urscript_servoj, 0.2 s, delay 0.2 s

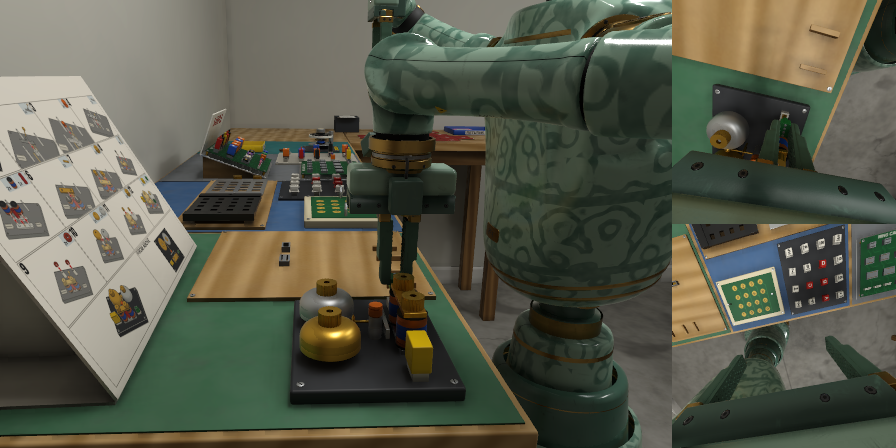R joints 131 58 -79 123 -110 144 -164, 332 -245 302, 0 0 -100, 0 -100 0, 110. L joints 85 76 -79 127 -130 109 -75, 386 333 53, 0 0 -100, -100 0 0, 13. Torso joints 293. Base. Camera 488 893 266, -6 -96 -27, -100 6 1
servoj([2.2874, 1.0077, -1.3722, 2.1382, -1.9210, 2.5200, -2.8544]) # right
rq_move(0) # right
servoj([1.4796, 1.3205, -1.3747, 2.2104, -2.2646, 1.9082, -1.3022]) # left
rq_move(226) # left
set_torso([0.293])
set_base([0.000, 0.000, 0.0000])

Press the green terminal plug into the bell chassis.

servoj([1.4626, 1.3177, -1.3803, 2.2055, -2.2708, 1.8868, -1.2934]) # left
rq_move(255) # left
